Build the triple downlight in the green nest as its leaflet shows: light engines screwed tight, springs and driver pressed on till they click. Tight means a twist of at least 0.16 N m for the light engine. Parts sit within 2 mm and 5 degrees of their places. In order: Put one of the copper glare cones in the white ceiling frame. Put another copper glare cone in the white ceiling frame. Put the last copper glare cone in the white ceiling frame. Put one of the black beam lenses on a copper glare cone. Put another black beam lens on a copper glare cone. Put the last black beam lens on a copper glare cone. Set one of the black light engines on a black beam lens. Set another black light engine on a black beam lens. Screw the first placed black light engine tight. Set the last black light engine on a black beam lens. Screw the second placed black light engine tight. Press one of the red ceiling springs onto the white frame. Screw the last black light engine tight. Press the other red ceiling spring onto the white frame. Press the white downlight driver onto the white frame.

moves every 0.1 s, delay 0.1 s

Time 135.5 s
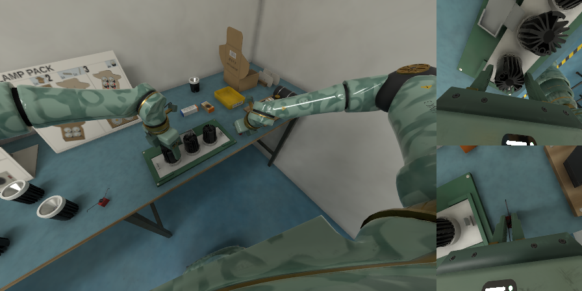C552 R526626368479586547591500541011e598545319 L458613329501600500589499454066e411533280

L500500499500446500500
L500499500500446500500
L500499500500447500500
L500500499499447500500
L500500499499447500500
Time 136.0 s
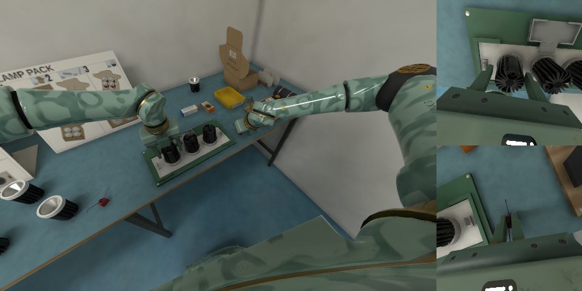C552 R526626368479586547591500541011e598545319 L458613329501600500585499552066e410534280

L500499500500447500500
L500499499500447500500
L500500499499447500500
L500500499499447500500
L500499500500447501500e500503500
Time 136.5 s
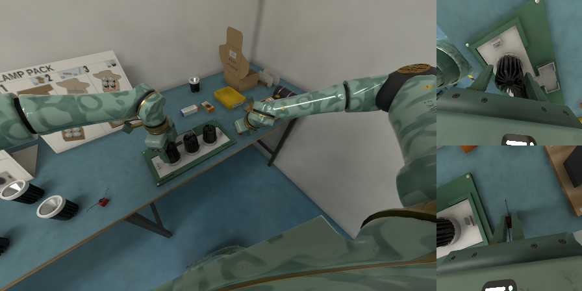C552 R526626368479586547591500541011e598545319 L458613329502600500500500600066e409538279

L500500499500448501500
L501500500500465500500
L501500500500486499500
hold
L500499499500501500475
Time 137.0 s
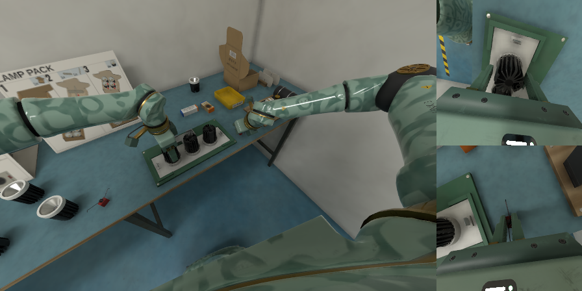C552 R526626368479586547591500541011e598545319 L459614329502600501441501581066e408540279

hold
hold
hold
L500499499500501500500
L500500499500518500500
L500500499500540500500
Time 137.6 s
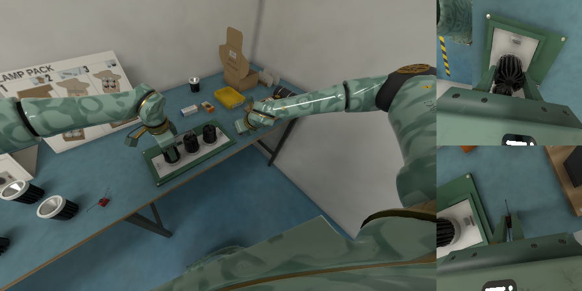C552 R526626368479586547591500541011e598545319 L458613329502600501442501582054e408540279

L500500499500552500500
L500500499501554500500
L500500499501553500500
L500500499501553500500
L500500499501554500500
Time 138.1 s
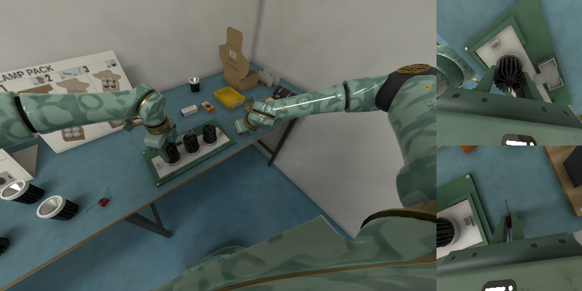C552 R526626368479586547591500541011e598545319 L458613329502600500529500596054e409537279

L500500499501554500500
L500500499501554499500
L500500499501554499500
L500500499501554499500
L500500499501553499500
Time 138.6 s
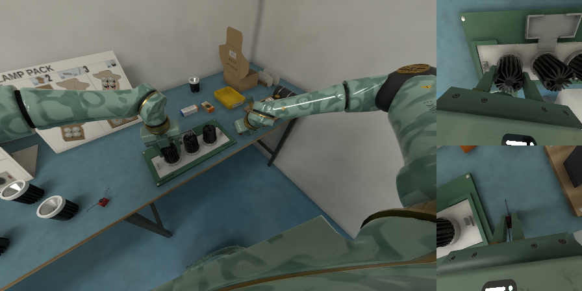C552 R526626368479586547591500541011e598545319 L458614329500600499597500523054e411534280

L500500499501553498500
L499500499500554499500
L499500499500554499500
L499500499500553499500
L499500499499554499500
